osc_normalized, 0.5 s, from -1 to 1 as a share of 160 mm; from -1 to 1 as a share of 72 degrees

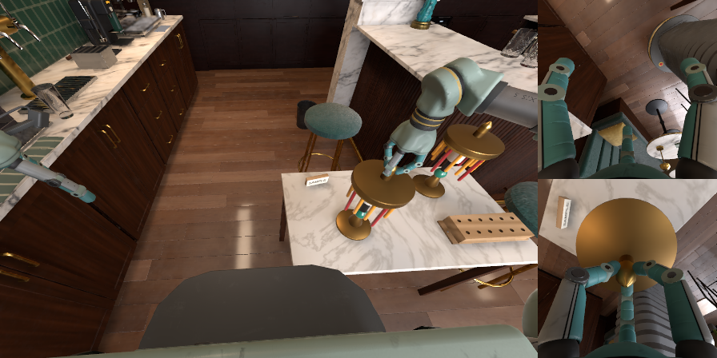R 473 -378 344, 0 0 -100, -99 -14 0, 20, tips 0 -19 146, 14 9 146, -17 9 146. L 334 399 460, 0 0 -100, 0 -100 0, 142, tips 0 82 147, 71 -41 147, -71 -41 147. Base. Camera 103 -4 761, 64 -4 -76, -6 -100 0

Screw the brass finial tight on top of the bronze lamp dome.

[-0.003, 0.012, -0.001, 0.002, -0.003, -0.829, 0.92, 0.000, 0.000, 0.000, 0.008, -0.008, 0.002, -0.003, -0.008, -0.006, 0.000, 0.000, 0.000, 0.000, 0.000, 0.000, -1.00, 0.000, 0.000, 0.000, 0.000, 0.000, 0.000, 0.000, 0.000, 0.000, 0.000, 0.000, 0.000]
